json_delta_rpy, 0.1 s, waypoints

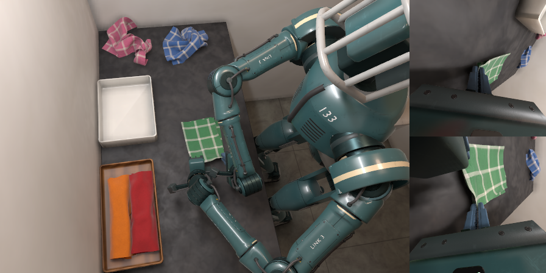R 319 1 30, 14 -69 -71, 1 -72 70, 5. L 423 5 27, -6 -69 -72, 1 -72 69, 3. Camera 511 372 1063, -12 -40 -91, -99 15 6

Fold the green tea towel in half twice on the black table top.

{"right": {"position": {"x": -0.3, "y": 1.3, "z": -2.0}, "rotation": {"roll": 0.4, "pitch": 0.0, "yaw": 0.1}, "grip": 0.00}, "left": {"position": {"x": -0.3, "y": 1.6, "z": -1.4}, "rotation": {"roll": -0.8, "pitch": 0.0, "yaw": 0.0}, "grip": 0.00}}
